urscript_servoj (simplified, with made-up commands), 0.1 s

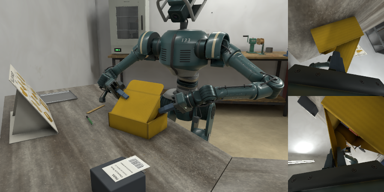R joints 30 46 -40 107 111 -39 69, 470 -64 131, 27 94 -21, -62 0 -78, 9. L joints 35 59 -50 113 107 -36 91, 448 111 98, 29 -86 -42, 81 -1 58, 0. Torso joints 451. Base. Camera 1287 605 466, -78 -55 -30, -57 82 -1
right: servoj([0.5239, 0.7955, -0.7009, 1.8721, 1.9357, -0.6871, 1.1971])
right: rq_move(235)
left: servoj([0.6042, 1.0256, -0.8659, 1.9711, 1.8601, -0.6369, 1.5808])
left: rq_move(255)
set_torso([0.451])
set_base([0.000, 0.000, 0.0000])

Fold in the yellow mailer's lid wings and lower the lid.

right: servoj([0.5164, 0.7908, -0.6959, 1.8714, 1.9439, -0.6874, 1.1795])
right: rq_move(255)
left: servoj([0.6123, 1.0215, -0.8699, 1.9667, 1.8571, -0.6463, 1.5895])
